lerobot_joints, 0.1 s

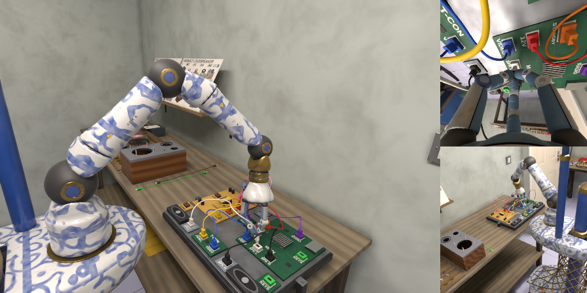R joints 8 39 -14 95 -8 52 32, 490 -208 106, -18 -22 -96, 69 -72 3, 2, tips 0 -9 147, 9 5 147, -6 4 146. Torso joints 563. Base. Camera 17 -637 588, 57 75 -33, 80 -60 2
{"j1.pos": 7.6, "j2.pos": 39.5, "j3.pos": -14.2, "j4.pos": 94.8, "j5.pos": -8.0, "j6.pos": 52.5, "j7.pos": 32.4, "grip.pos": 1, "thumb_x.pos": 0.0, "thumb_y.pos": -8.9, "thumb_z.pos": 147.0, "index_x.pos": 9.0, "index_y.pos": 5.2, "index_z.pos": 147.5, "middle_x.pos": -6.1, "middle_y.pos": 3.9, "middle_z.pos": 146.1, "t1.pos": 563.4, "forward.pos": 0.0, "left.pos": 0.0, "turn_left.pos": 0.0}

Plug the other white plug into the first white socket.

{"j1.pos": 8.0, "j2.pos": 39.7, "j3.pos": -14.3, "j4.pos": 94.9, "j5.pos": -8.0, "j6.pos": 52.0, "j7.pos": 32.0, "grip.pos": 0, "thumb_x.pos": 0.0, "thumb_y.pos": -7.5, "thumb_z.pos": 146.4, "index_x.pos": 6.7, "index_y.pos": 4.5, "index_z.pos": 147.0, "middle_x.pos": -5.0, "middle_y.pos": 3.3, "middle_z.pos": 145.5, "t1.pos": 563.4, "forward.pos": 0.0, "left.pos": 0.0, "turn_left.pos": 0.0}
